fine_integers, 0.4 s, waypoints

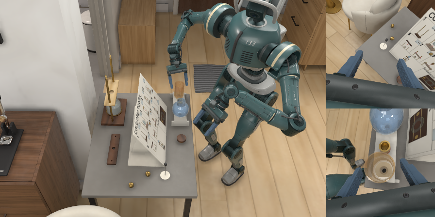R 301 -220 133, 21 55 -81, 94 -35 0, 80. L 529 200 327, 64 -5 -77, -9 -100 0, 74. Base. Camera 1233 812 1450, -42 -53 -74, -80 61 2
30068,-21993,13267,-22153,-15358,-7252,8042,52870,20043,32736,29276,-1300,10597,7355,0,0,0

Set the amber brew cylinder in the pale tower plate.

30305,-21370,12386,-22239,-15269,-7275,8042,52938,20060,32804,29273,-1302,10599,7354,2,-3,0
